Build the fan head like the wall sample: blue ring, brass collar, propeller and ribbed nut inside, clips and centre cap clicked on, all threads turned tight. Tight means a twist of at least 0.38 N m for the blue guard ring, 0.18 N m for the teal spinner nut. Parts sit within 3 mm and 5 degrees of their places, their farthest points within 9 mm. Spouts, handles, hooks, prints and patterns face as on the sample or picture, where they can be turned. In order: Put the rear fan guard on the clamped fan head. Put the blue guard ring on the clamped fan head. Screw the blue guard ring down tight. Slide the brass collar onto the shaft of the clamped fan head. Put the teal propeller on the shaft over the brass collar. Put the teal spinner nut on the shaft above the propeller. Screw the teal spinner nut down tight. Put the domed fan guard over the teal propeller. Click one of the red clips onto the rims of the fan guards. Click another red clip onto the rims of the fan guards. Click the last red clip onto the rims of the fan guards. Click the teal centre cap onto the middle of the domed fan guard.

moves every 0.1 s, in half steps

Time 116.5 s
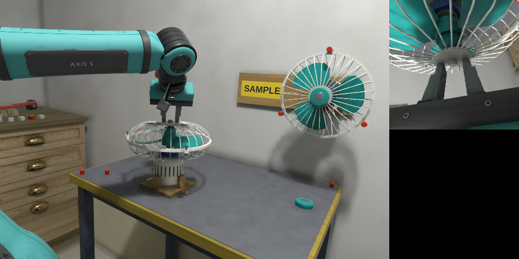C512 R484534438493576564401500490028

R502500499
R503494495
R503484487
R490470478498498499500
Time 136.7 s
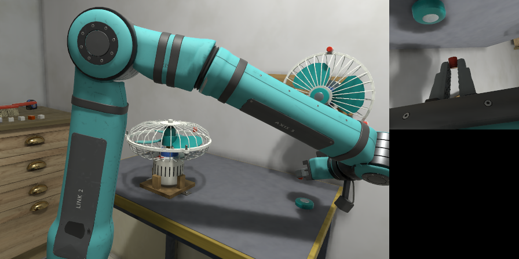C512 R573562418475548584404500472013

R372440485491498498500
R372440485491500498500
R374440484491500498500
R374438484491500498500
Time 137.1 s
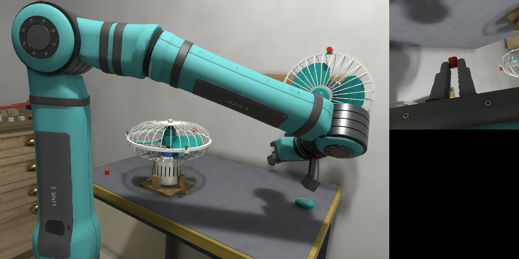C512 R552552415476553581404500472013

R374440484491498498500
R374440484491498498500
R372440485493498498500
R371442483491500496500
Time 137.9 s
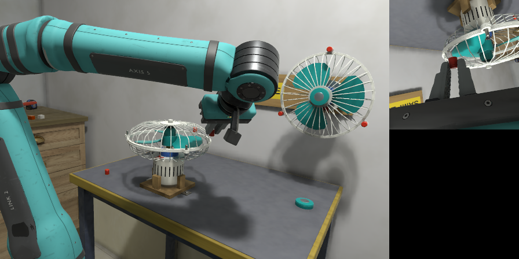C512 R510534409478562576404501471013

R401514487491498498500
R437534490
R469538494
R493526496
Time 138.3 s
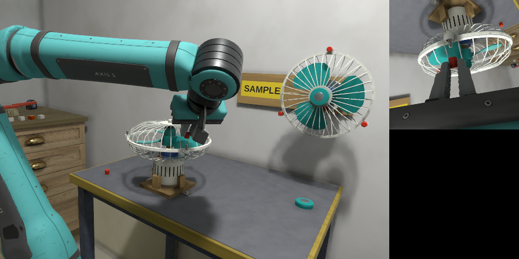C512 R497537408478564573404500471013

hold
R501504498
hold
hold
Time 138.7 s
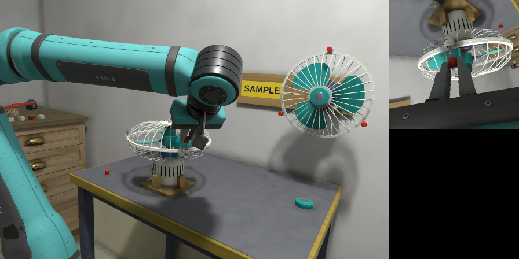C512 R497539408478565573404500471013

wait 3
R501500498
hold
hold
R501502496498502501500
R501504496496502499500
R501508496
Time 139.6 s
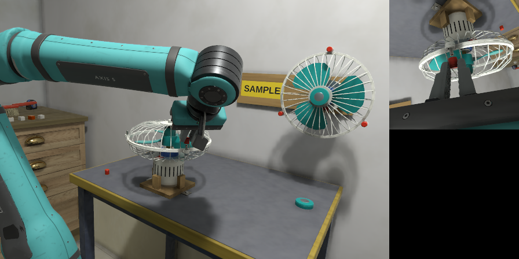C512 R497540407478566572404500471013

R501510498
R502512499
R502512499
R499508498
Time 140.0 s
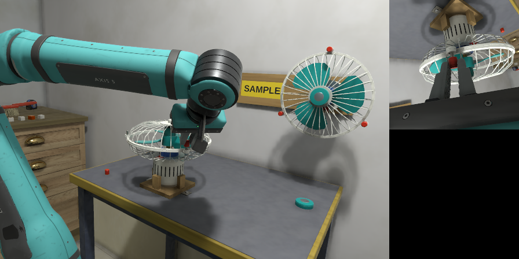C512 R497542407478566572404500471013

hold
R501500498500500500500
hold
hold
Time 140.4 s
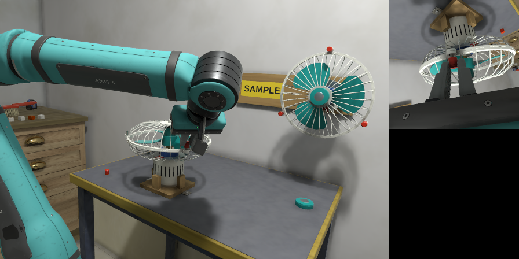C512 R497542407478566572404500471013

hold
R501504498
R501510498
R500518500
R499520502
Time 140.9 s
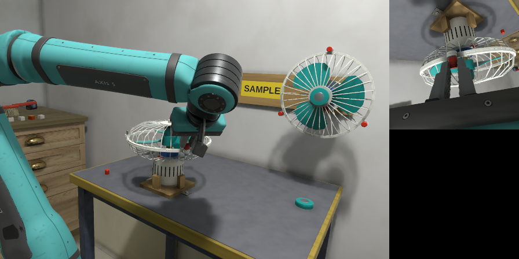C512 R497543407478566572404500471013

R499524504
R498528507
hold
R500528506
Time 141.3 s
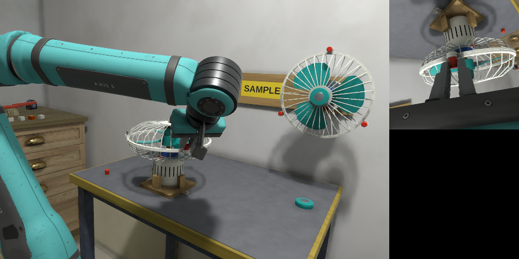C512 R497544407478564573404500471013

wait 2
R499520504
R501514502
R502506499
R501500498
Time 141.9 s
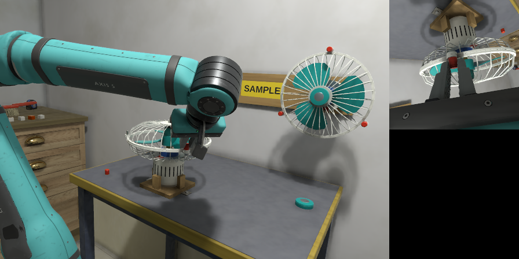C512 R497544407478565573404500471013

R501498498
hold
hold
R501498498500500500511
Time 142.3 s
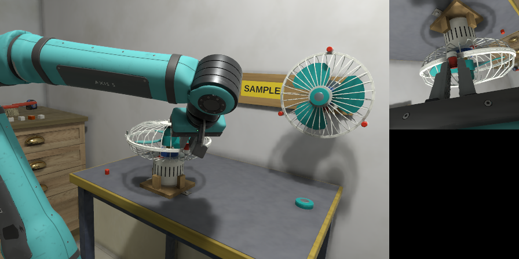C512 R497544407478566572404500471013

hold
hold
hold
R501498496
R503490489
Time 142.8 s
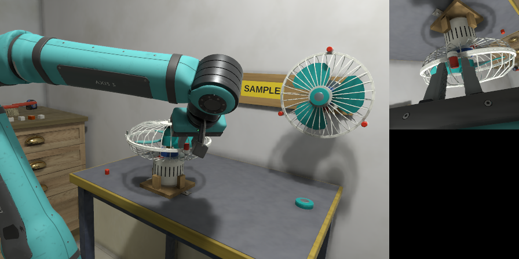C512 R498544407478566572404500471024

R503480481498500499500
R499462473493504498500
R487448475486506495500
R465444499478510494500
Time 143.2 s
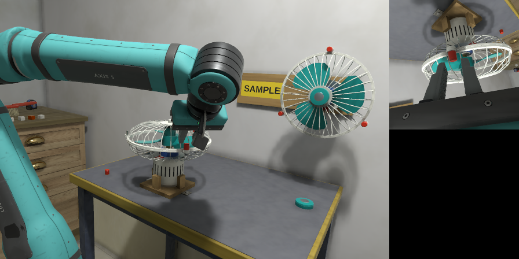C512 R498539404480568570404500473024

R443450528471512493500
R434462547471514493500
R439474550478512494500
R446482547482510494500
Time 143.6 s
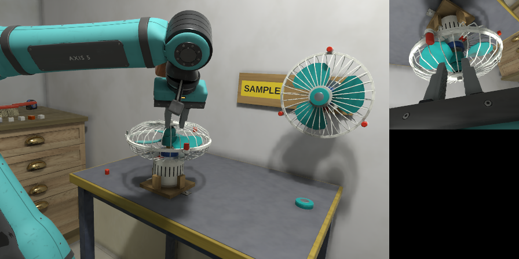C512 R488532410487580559402500480024

R452486544484508496500
R455488541487508497500
R458490536489508499500
R462494535489508499500
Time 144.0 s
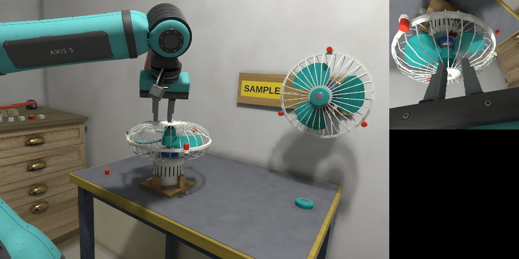C512 R480530417492585552401500484024

R462496535489508499500
R464496535489506499505
R463498533491506498500
R463498531492506500500
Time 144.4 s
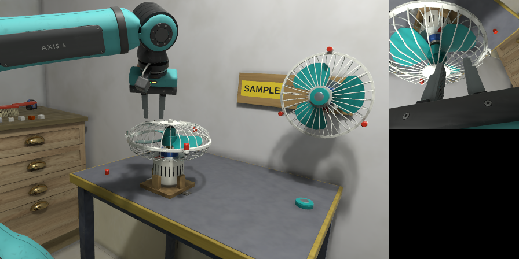C512 R473529422495588546401500489029

R463500531494508500500
R463500531494508500500
R461500531494508500500
R460502529494508500500
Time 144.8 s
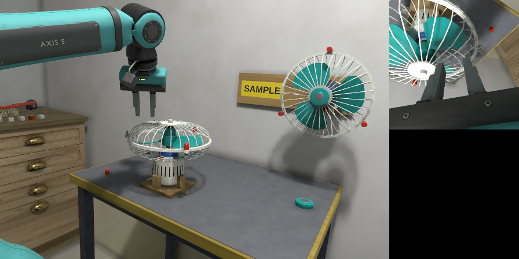C512 R468529427497590543400501493029

R458506528494508502500
R456508528496508501500
R454508529496508501500
R451508527496508501500
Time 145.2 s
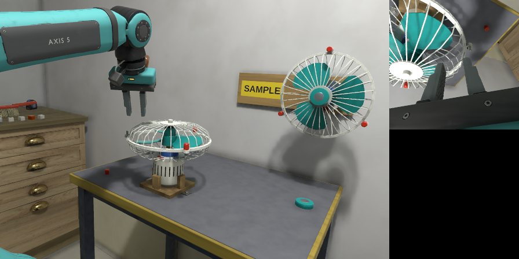C512 R460530432500592539400501498029

R451512526498510501500
R448518524501512502500
R447524525502512501500
R446526523502512501500
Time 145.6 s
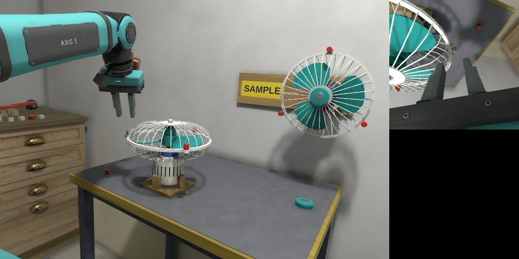C512 R452532435502592538400501504029

R446530523502512501500
R446536521506514500500
R446546521508514500500
R447550518510514499500
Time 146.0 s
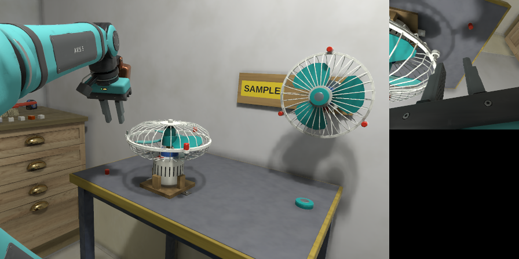C512 R443538439506591541401501513029

R451562517512516499500
R451572519514518498500
R456586520516520498500
R457600526520522497500
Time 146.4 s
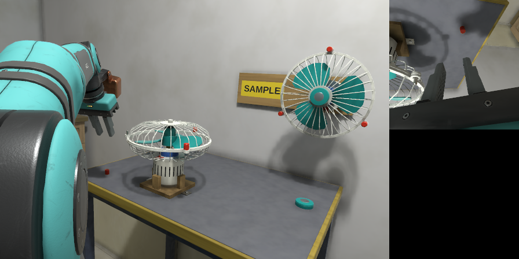C512 R435550442512588547403501523029

R464610528521522494500
R471612532521522494500
R482600532517518495500
R490574525514514496500
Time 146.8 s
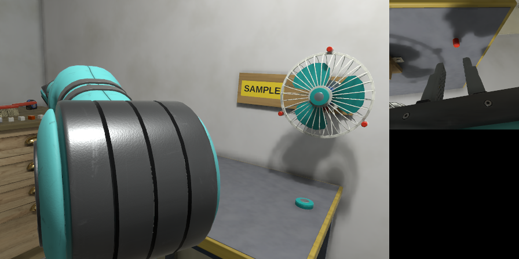C512 R430568447521581555407500536029

R494548518
R498524509504504499500
hold
hold
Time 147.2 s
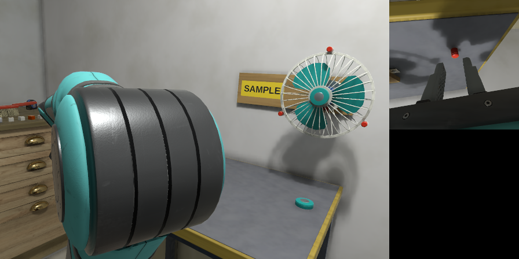C512 R430574449524579557408500539029

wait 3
R497498503
R495498505
hold
hold
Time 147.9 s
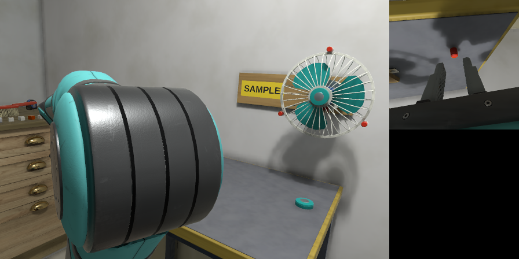C512 R429574449524579557408500539029

hold
R502508506
R503518512
R508530521
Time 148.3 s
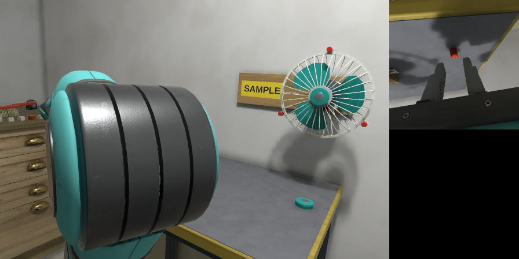C512 R430575450524579557408500539029

R510538528
R510538528
R508532523
R504518514
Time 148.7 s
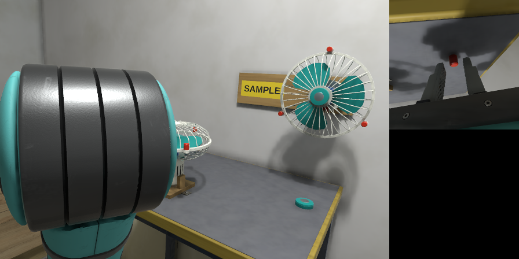C512 R431581454524579557408500539029

hold
hold
R498500501499500498471
hold
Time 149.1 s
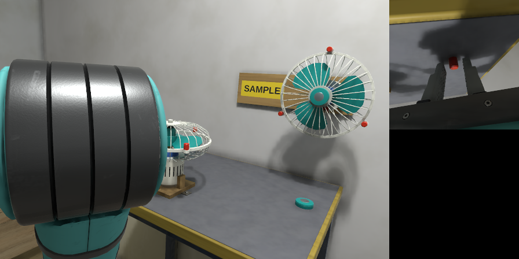C512 R432583455524579557408500539028

hold
hold
R498498501
R500488500
R500474500500504500500
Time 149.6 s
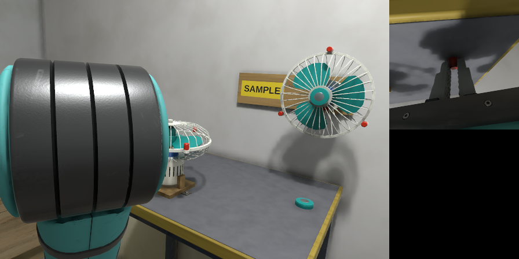C512 R432583455524579557408500539012

R503448497500512500500
R509426494500524500500
R516410490500534500500
R521406486500540500500
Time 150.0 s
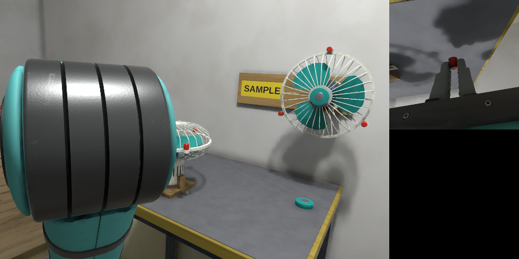C512 R433572454530579554413500549012

R523408484500544500500
R524412481499546498500
R524418481499546498500
R526420481499546498500
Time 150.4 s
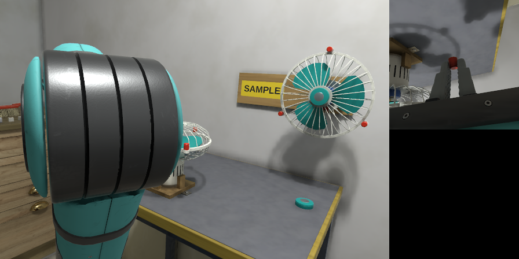C512 R437559452541579546425499567012

R525424479499546498500
R527426476499546498500
R529430476499546498500
R531432475500546500500
